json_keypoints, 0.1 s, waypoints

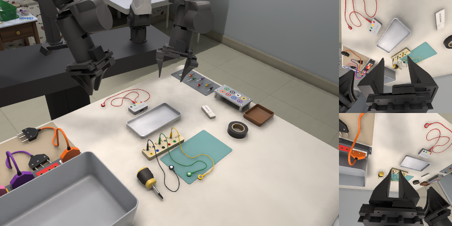R 375 -28 156, 30 24 -92, -43 90 9, 20. L 423 197 155, 17 -31 -93, 61 77 -15, 62. Camera 983 -243 589, -61 49 -63, 58 81 7
{"right": {"points": [339.5, -56.9, 266.7, 383.8, -46.3, 153.9, 366.6, -10.3, 157.6]}, "left": {"points": [402.8, 234.7, 267.6, 448.4, 228.8, 149.4, 398.0, 165.3, 161.5]}}

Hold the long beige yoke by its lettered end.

{"right": {"points": [373.4, -58.1, 226.0, 432.1, -31.9, 122.8, 409.0, 0.8, 125.7]}, "left": {"points": [436.7, 245.8, 237.9, 489.9, 214.9, 127.0, 424.1, 167.4, 138.9]}}
